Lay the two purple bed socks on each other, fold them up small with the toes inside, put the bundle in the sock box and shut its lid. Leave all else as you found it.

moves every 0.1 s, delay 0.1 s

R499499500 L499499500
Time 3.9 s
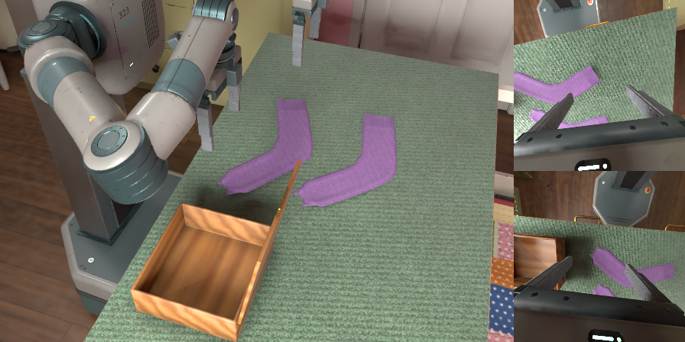C546 R478696469500600500538500593128e447644392 L528697546500600500538500593128e537640630

B496503501
B485511502
B473520503
B464527504
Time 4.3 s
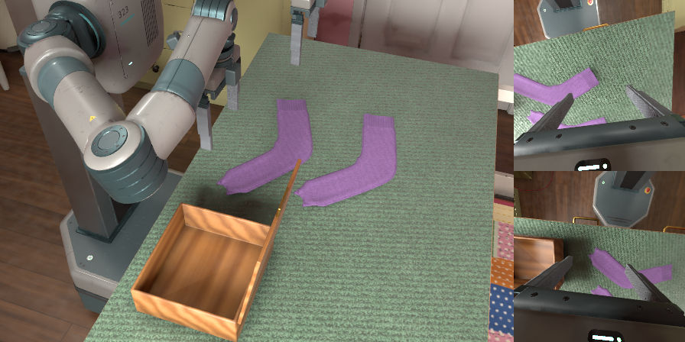C546 R476697472499600501537499593128e445644395 L526698550499600501537499593128e535640633

B461529505
B466525504
B478516503
B492506501
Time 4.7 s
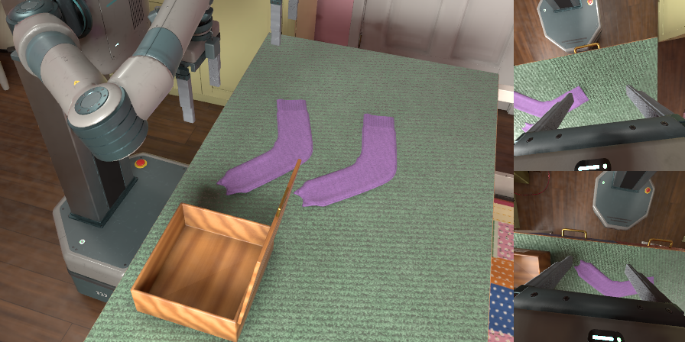C546 R465695492500600499536500593128e437644412 L515697571500600499536501593128e524640651

hold
hold
hold
hold
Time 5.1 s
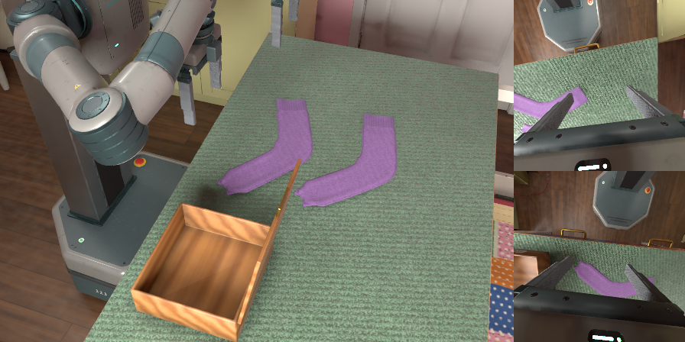C546 R467696491499600501536500593128e436644414 L516698569499600501536500593128e522640653

hold
hold
hold
hold
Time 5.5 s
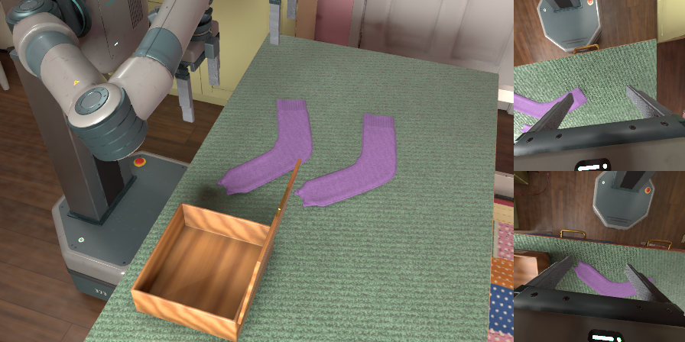C546 R466696492500600500536500593128e436644414 L515697570500600500536500593128e522640654

hold
hold
R513502493500513500500 L513502490500513500500
R529506484500527500482 L528506478500527500482
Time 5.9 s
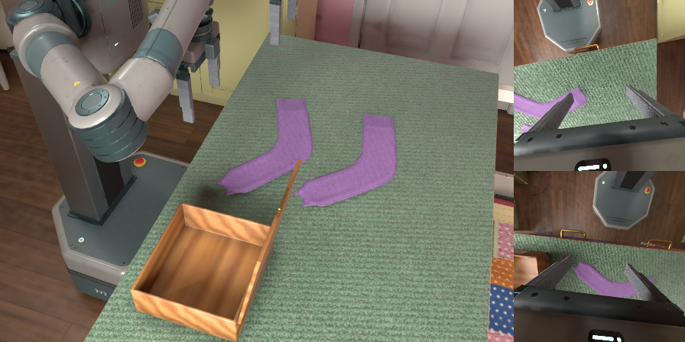C546 R466696492500600500537500593128e436644414 L515697570500600500537500593128e522640654

R544511476500540500500 L542510467500540500500
R551513472500547500464 L549512461500546500464
R553513471499550500500e504506501 L552513459499550499500
R553514471499552499482e507504504 L552513459499552499482
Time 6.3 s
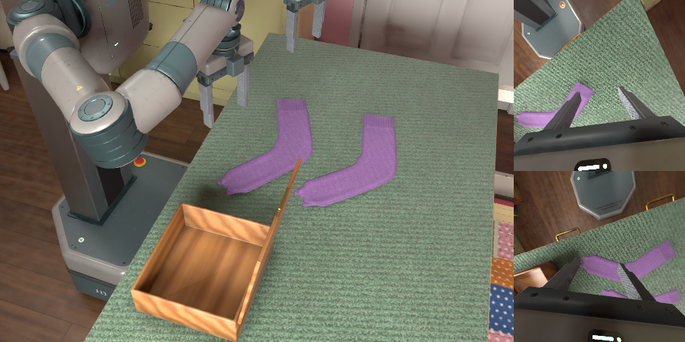C546 R482700483499600501577501564091e436647414 L531701558498600501577501564091e526644644

R552517472499552499500 L551515460499552498500
R551521472499551499484 L549520461499551498484e507513452
R550524473499550499500 L548523462499550498500e505513452
R548527474499549498484 L547526464499549498484e503514452
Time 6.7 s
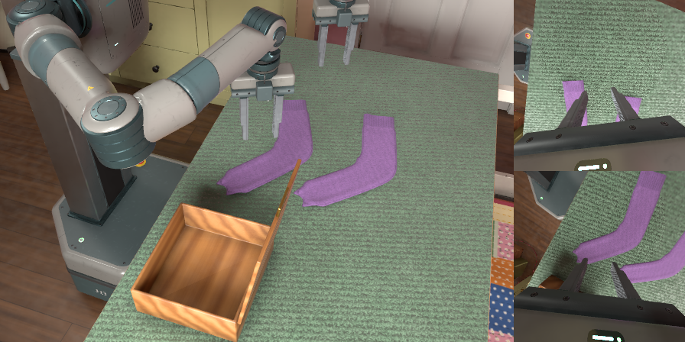C546 R501707473498600501600502505057e439649416 L549707543498600501600502505057e529649627

R544530476499544498500 L543528467499544498500e501515453
R540532479499538498495 L539531470499538498495e499517455
R535532482499530499500 L534531474499530498500e498516458
R529531485499524499500 L529530478499524498500
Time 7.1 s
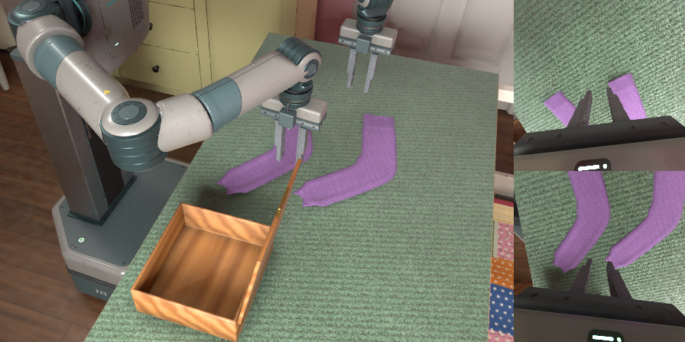C546 R517718464499600500588501453035e444654419 L565718531499600500589501454036e530654610

R519522490499515499500 L519521486499515499500
R509511496 L509510493
hold
L499499501
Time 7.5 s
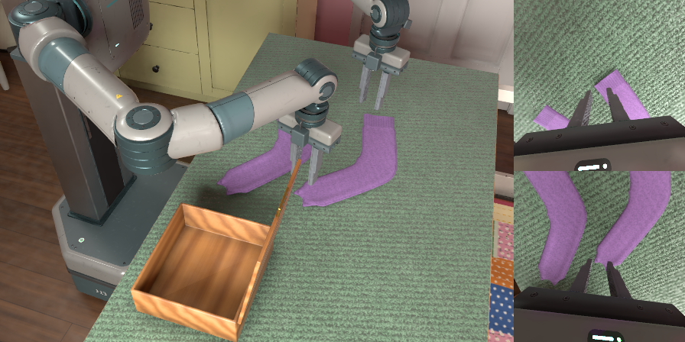C546 R524726460499600500579501439035e448658422 L571725526499600500579501439036e529658600

L499499501500500499500
hold
hold
hold
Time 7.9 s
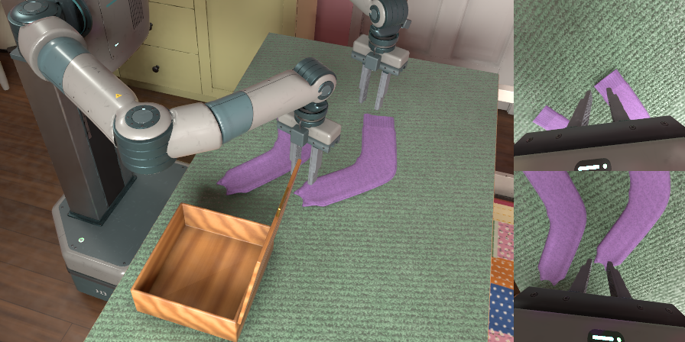C546 R523725461500600500579500439035e448658422 L571725526500600500579500439036e529658601

R499498502 L498498501
hold
hold
hold
R498517501 L498517501
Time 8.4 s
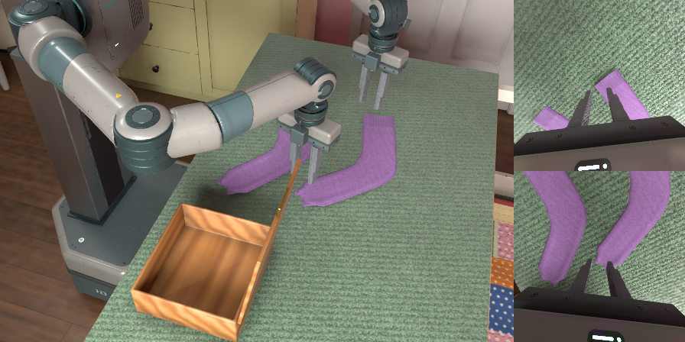C546 R523725461500600500579500439035e448658422 L571725526500600500579500439036e529658601

R498534502 L497534501
R497540502 L497541502
R500531501 L499531501
R501516500 L501517499
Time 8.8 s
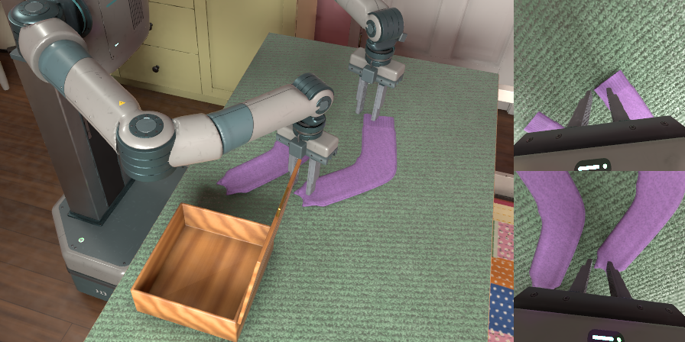C546 R523736461499600500579500439035e448663422 L571736526499600500579501439036e529664601

R503506498500500499488 L503506497500500499488
R505504496 L504504496500500500500
R506504495 L505503496
R504504496500500501490 L504503497500500501490
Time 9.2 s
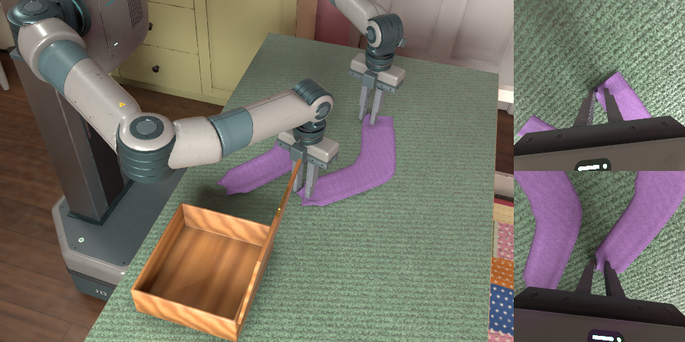C546 R524738461500600500579499439022e448665422 L572738525500600500579500439023e528666599

hold
hold
hold
R500504499500500500494 L500503500500500500494
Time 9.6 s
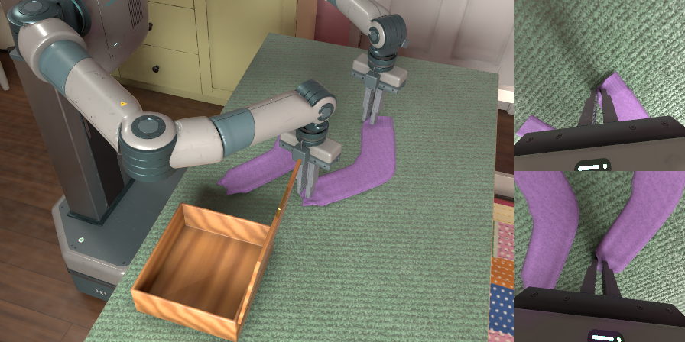C546 R525738460500600500579500439012e449665423 L572738525500600500579500439012e528666597

R501503498500500500494 L502502499500500500494
R502500498 L502499498
R506490496 L505490496
R509479494 L507479493
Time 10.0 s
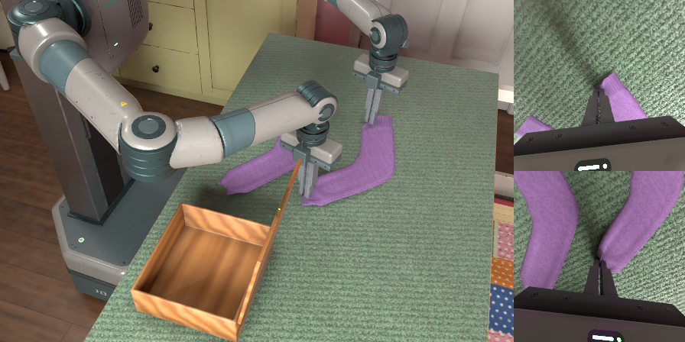C546 R526738459500600500579500439005e449665423 L573738524499600500579500439003e528666596

R509470494 L508469493
R507468495 L505467494e497481483
R504477498500500500500 L503476496e496485488
hold
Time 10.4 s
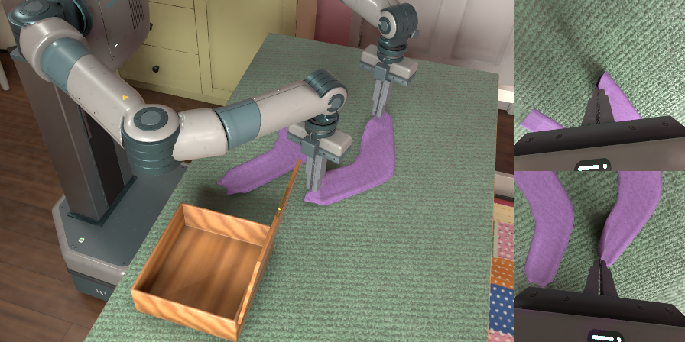C546 R529728457500600500579500439004e450661424 L576728521499600500579500439003e527661592

hold
R500499501 L499500501
hold
hold
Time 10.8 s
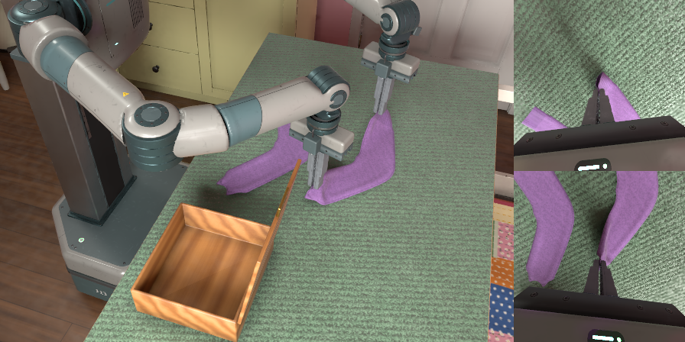C546 R530727457500600500579500439004e451659424 L577727521499600500579500439003e527659591

hold
L499499502
L499499502
hold
hold
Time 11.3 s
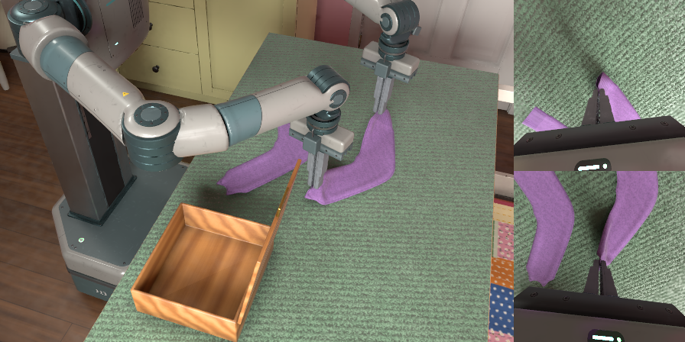C546 R530727457500600500579500439004e451659424 L576727521499600500579500439003e527659591

R494483498498498497500 L488482501498498496500
R488466494496496493500 L477466501496496492500
R482450492494494489500 L466450501494494489500
R478445491493492488500 L458445501492492488500e505475540
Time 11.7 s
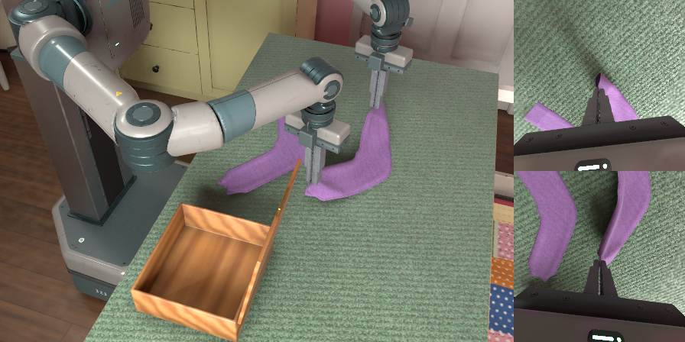C546 R528720455505600497581494441004e448657422 L572720521506600497581494441003e528656597

R476451489491491487500 L454450500491491487500e502474538
R475462487490490486500e463483478 L450461499490490486500e501481532
R471481494492492490500 L450480505492492491500e500490527
R465499506497496496500 L451499512496496497500e501502520
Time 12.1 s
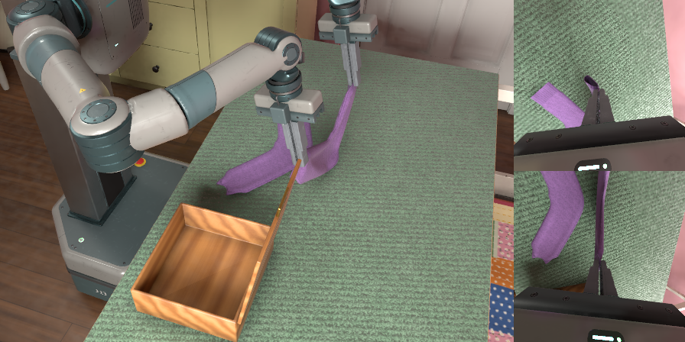C546 R519704451523596487584473453004e435649413 L555704521524596488584473452003e530647612

R459519518501499503500 L454519520501499504500e501511516
R457532523504500507500 L456534524504500508500
R455544524505500510500 L456544525505500511500
R455548523506500512500 L455549525506500512500
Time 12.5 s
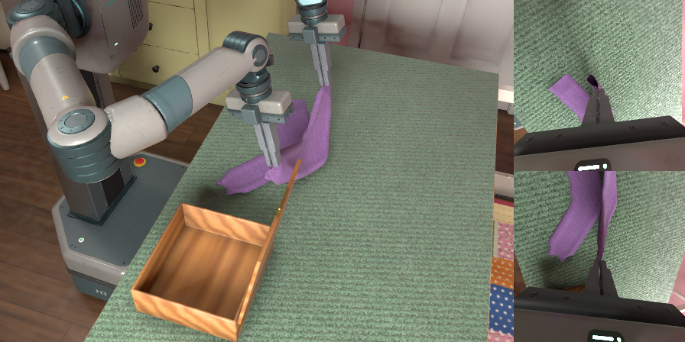C546 R505711457521597489586476454004e427650409 L539711528521597489586476454003e530649619

R454549523506500512500 L455549525506500512500
R455546522506500512500 L456547526507500512500
R460540520506500511500e495519498 L462540523506500511500
R468532516505500509500 L469533519505500509500
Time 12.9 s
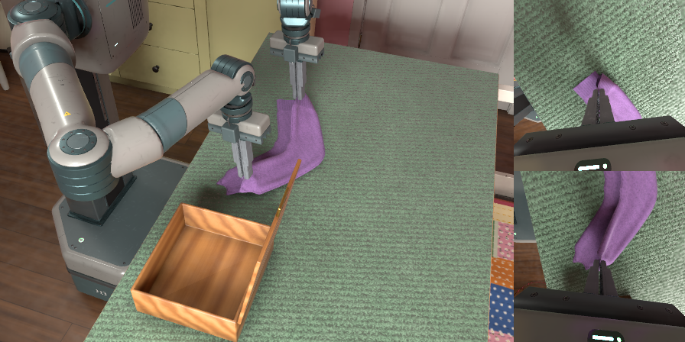C546 R488729464507600496588492453004e424659407 L523728536507600496588492453003e530660623

R475520513504500506500 L476521515503500506500
R478509511502500503534 L479509512502500503535
R484501508 L485501509e500499504
R491498505 L491498505
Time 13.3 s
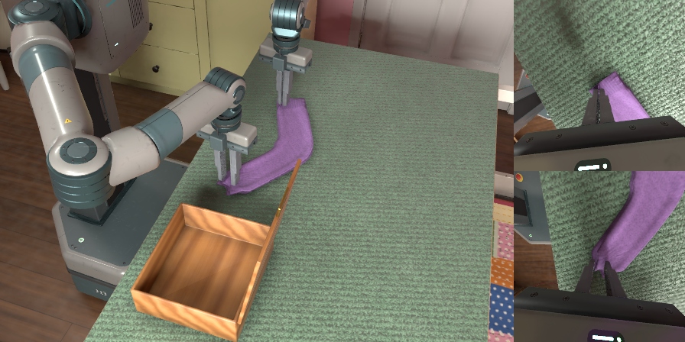C546 R479736469500600500588500453037e422663407 L514736542500600500588500453017e529666625

hold
hold
R498489501 L498489502
R495474503 L496475503
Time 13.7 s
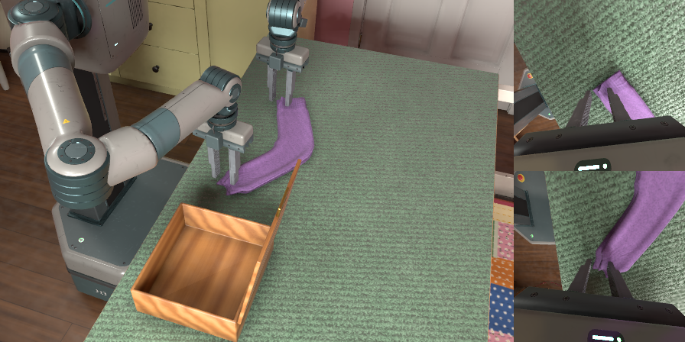C546 R478735470500600500588500453038e422663406 L513735542500600500588500453038e529665625

R495468503500497500500 L495466511
R497473503500492499505 L498466520499500500503
R500484501500484499500 L503470536
R503491500501477498514 L509473551500500500503
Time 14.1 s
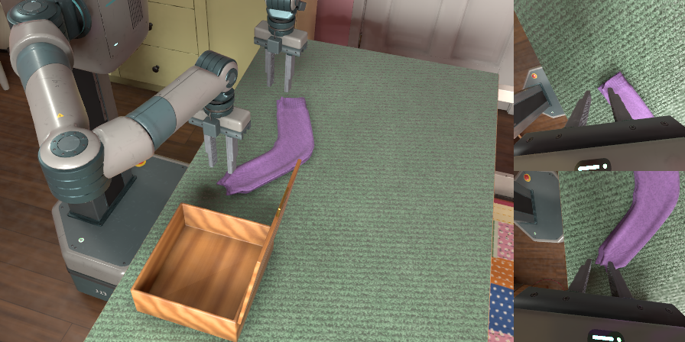C546 R477726470501600500591499458043e421659406 L512724547500600500588500453041e529660629

R505496499501471498500 L513476564
R506497498501467497508e497498499 L515477572501500500504
R507497497500465496500 L517478576e472488577
R507497497500464496509 L518479578500500500504e466491574
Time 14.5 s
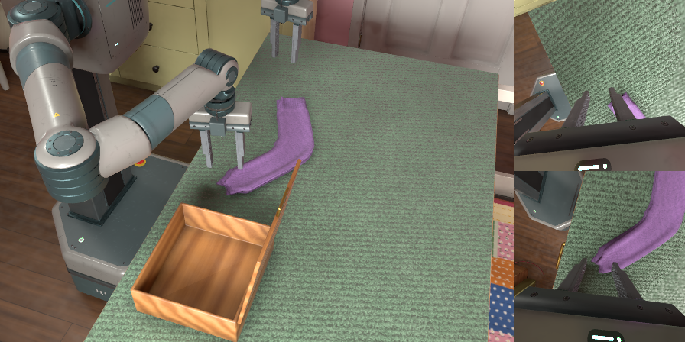C546 R479724470503600502600497494060e420658405 L517716570500600500588500453048e524655651

R507497497500464496500 L518481576e462494571
R507497497500465496517 L518482573501500500508e462496561
R505499498500469496500 L515485565e464497551
R505499498499474496500 L513486555
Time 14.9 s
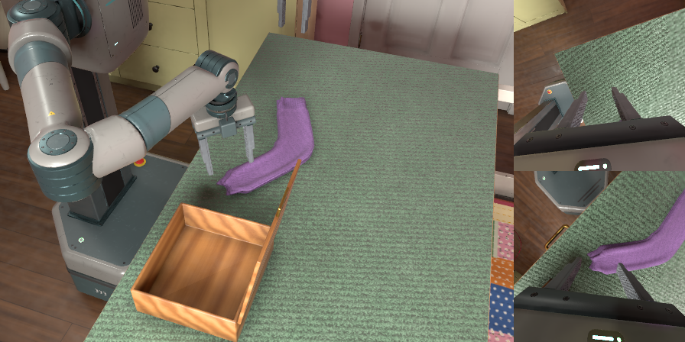C546 R482724468507600505592492538086e418657405 L524709597500600499588500453060e511652678

R503499498499483497500 L508490538
R501499499500491499500 L504494519
R500499499
hold
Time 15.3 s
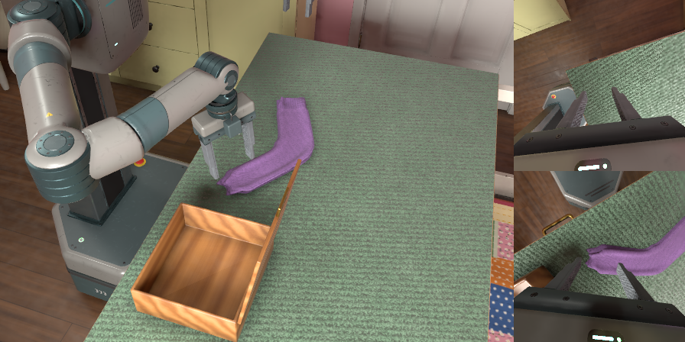C546 R483723468509599506582490556086e417658404 L527706609500600499588500453060e501652689

hold
hold
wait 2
R498499500 L499499499
hold
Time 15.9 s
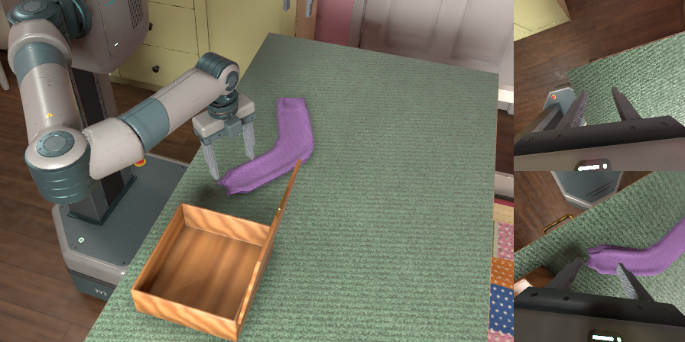C546 R483723468508599506582490556086e417658404 L527706609500600500588500453060e502652689

hold
hold
R499519499
R499536498
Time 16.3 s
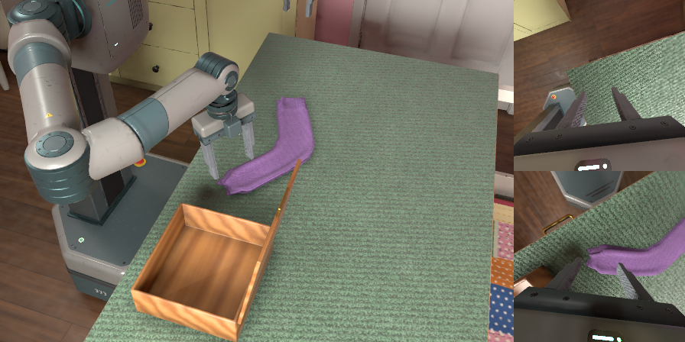C546 R483724468509599506582490556086e417658404 L527706609500600500588500453060e502652689

R499542498
R500532499
R503518503
R507508506499500499477
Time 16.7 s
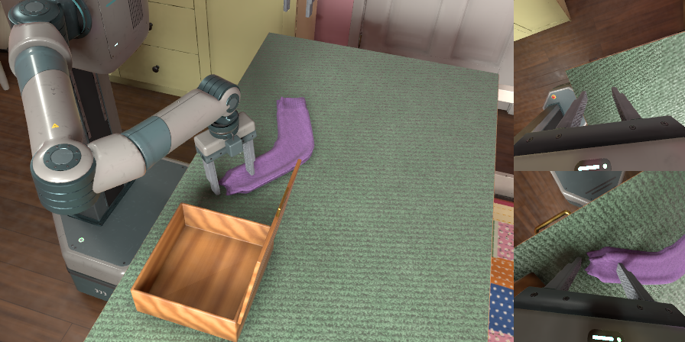C546 R483737467508599506582490556086e416665404 L527706609500600500588500453060e502652689

R512505509
R516505511501500499461
R517504512 L501500500
R515504511501500498490
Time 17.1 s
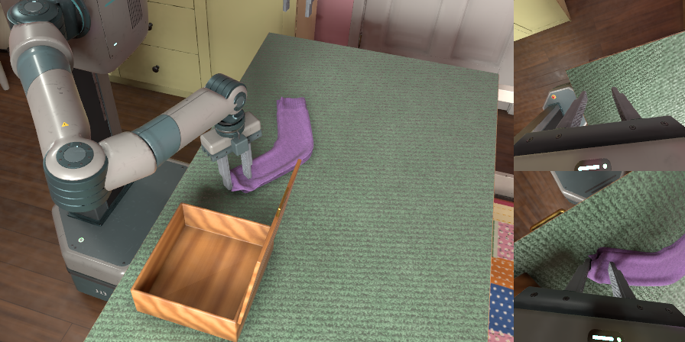C546 R487738470507600505582491556042e421666406 L527706609500600500588500453060e502652689

R510504507501500498490
R505503504501500498490
R502503502501500498490
R499503501501500499493
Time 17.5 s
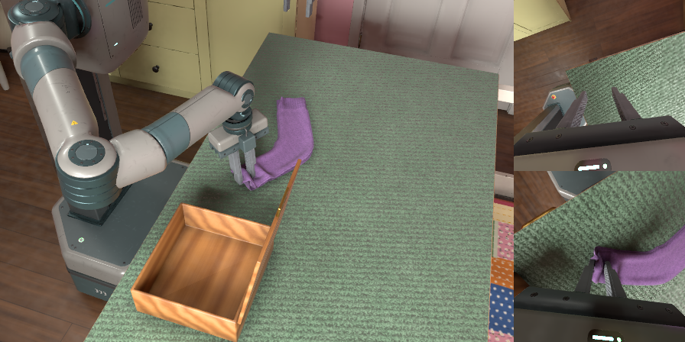C546 R490738472508600505582490556023e425666408 L527706609500600500588500453060e502652689

hold
R498503500500500500491
R501502501500500500491
R503499504500500501495
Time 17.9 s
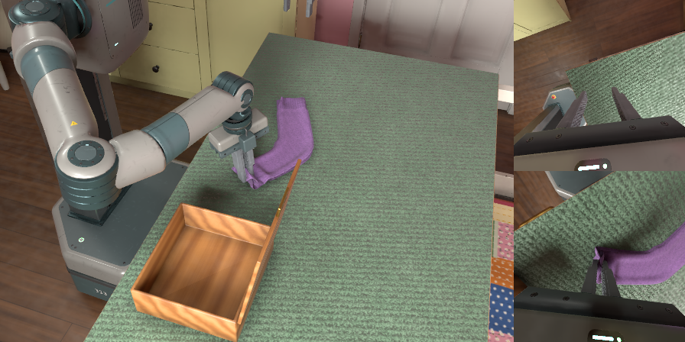C546 R491738473510599506582489556010e425667408 L527706609500600500588500453060e502652689

R507486509500500501495e517490508
R511470515499499501500
R516456523497493502500
R519453531496486504500
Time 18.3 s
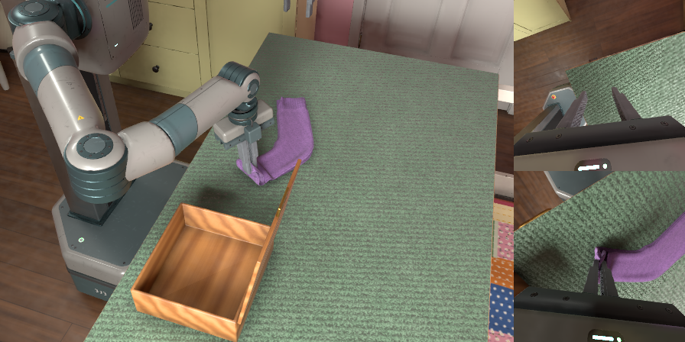C546 R494732476508600506582490557006e429664410 L528706609500600500588500453060e502652689

R523458539495476505500
R527467545494467506500
R531480551496461504500
R533492554498459501500
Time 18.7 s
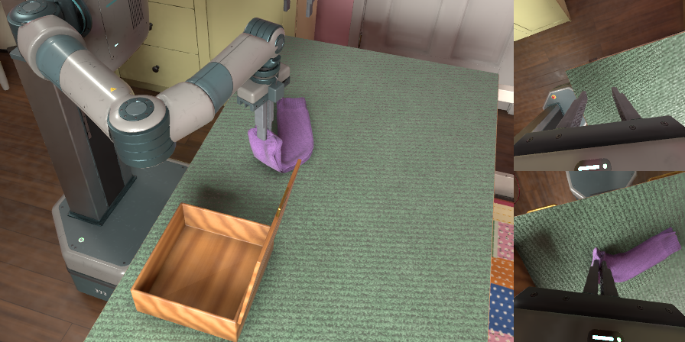C546 R503718490501600501560499580006e447654421 L527706609500600500588500453060e502652689

R530509550500464500500e541503543
R526521544500471499500e534511539 L498499499
R523531538500478499500
R521535534501483499500
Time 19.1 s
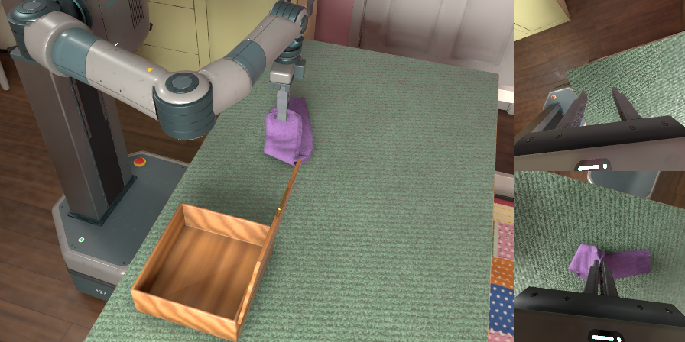C546 R514721508499600499521501598006e464654438 L527706609500600500588500453060e502652689

R518533529501488499500
R515528525501493499500
R509518522500497499500
R505507522500499499529
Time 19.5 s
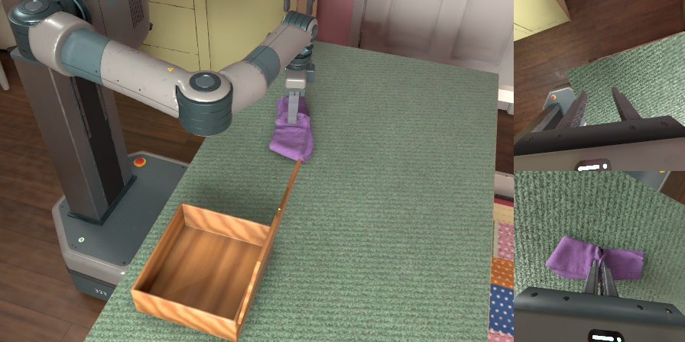C546 R521733519499600500507500600006e471662449 L527706609500600500588500453060e502651689

R501499521
R500497519500500499540
R499497512500500499535
hold
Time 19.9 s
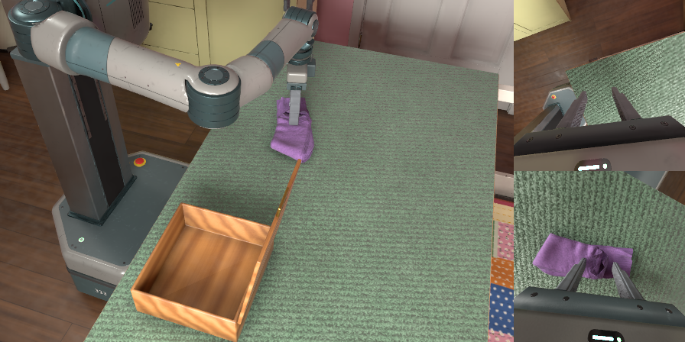C546 R522734526500600500506500600063e475663455 L527706609500600500588500453060e502651689

hold
R499496500
R499479502
R499462502501501500500
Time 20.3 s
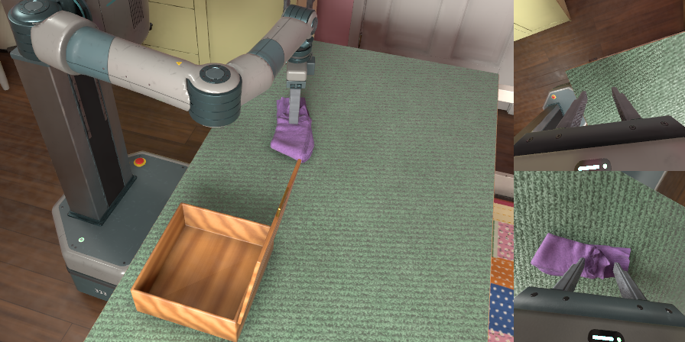C546 R522733527500600500506500600070e475662456 L527706609500600500588500453060e502651689

R497462489502506499500
R494475469503513499497
R491488443505521498500
R489494425507527498491
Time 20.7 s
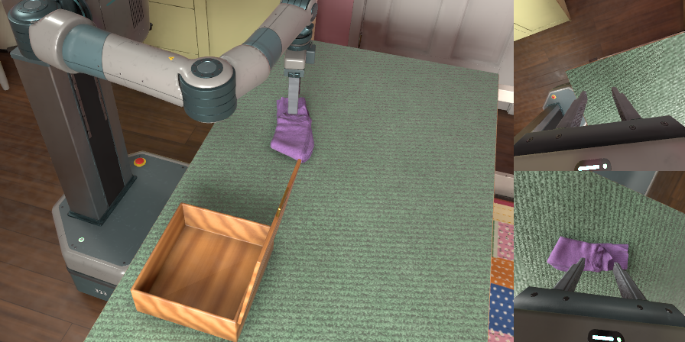C546 R521721522502600502516498599067e473656452 L527706609500600500588500453060e502651689

R488497422507528498500
R489498431507526499500
R492499457504517500500
R496499480502508500500
